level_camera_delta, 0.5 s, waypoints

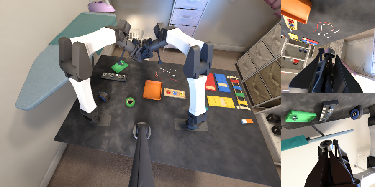R -1 469 544, -91 40 -16, 14 -7 -99, 5. L -5 473 541, 79 61 8, -15 6 99, 35. Camera 1368, 0 87 50, 100 0 0

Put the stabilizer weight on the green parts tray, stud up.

R500500500500500500495 L500500502501500500479
